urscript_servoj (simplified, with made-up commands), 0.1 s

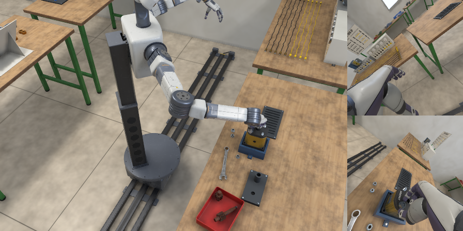R joints 50 94 -64 78 131 -60 -69, 433 -598 184, 0 0 -100, 77 63 0, 11, tips 15 28 124, 15 66 125, 7 43 73, -10 40 66, -21 39 60. L joints 60 53 -41 65 87 -75 -40, 645 425 217, 0 0 -100, -76 65 0, 96, tips 15 10 123, 21 -103 125, 4 -104 126, -13 -104 122, -29 -103 103. Torso joints 816. Base. Camera -217 -1457 1372, 19 66 -73, 95 -30 -3
right: servoj([0.8812, 1.6468, -1.1235, 1.3527, 2.2845, -1.0423, -1.2128])
right: rq_move(225)
right: set_thumb([0.015, 0.028, 0.124])
right: set_index([0.015, 0.066, 0.125])
right: set_middle([0.007, 0.043, 0.073])
right: set_ring([-0.010, 0.040, 0.066])
right: set_little([-0.021, 0.039, 0.060])
left: servoj([1.0512, 0.9335, -0.7071, 1.1375, 1.5150, -1.3075, -0.7026])
left: rq_move(0)
left: set_thumb([0.015, 0.010, 0.123])
left: set_index([0.021, -0.103, 0.125])
left: set_middle([0.004, -0.104, 0.126])
left: set_ring([-0.013, -0.104, 0.122])
left: set_little([-0.029, -0.103, 0.103])
set_torso([0.816])
set_base([0.000, 0.000, 0.0000])

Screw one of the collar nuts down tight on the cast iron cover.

right: servoj([0.9393, 1.4880, -1.0542, 1.1245, 2.2297, -1.4227, -1.5724])
right: rq_move(242)
right: set_thumb([0.015, 0.032, 0.124])
right: set_index([0.016, 0.061, 0.125])
right: set_middle([0.007, 0.043, 0.074])
right: set_little([-0.021, 0.039, 0.059])
left: servoj([1.0503, 0.9346, -0.7064, 1.1379, 1.5163, -1.3071, -0.7034])
left: set_middle([0.004, -0.105, 0.126])
left: set_little([-0.028, -0.103, 0.103])
